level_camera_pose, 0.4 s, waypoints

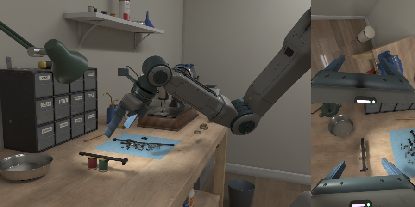R -104 211 836, -52 83 20, 36 0 93, 110. L 50 191 109, -60 80 -6, -62 -42 66, 110. Camera 1236, 0 16 99, 100 -2 0
R474553459448583520536500593110 L513548277440580494438458566110

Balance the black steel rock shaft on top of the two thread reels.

done
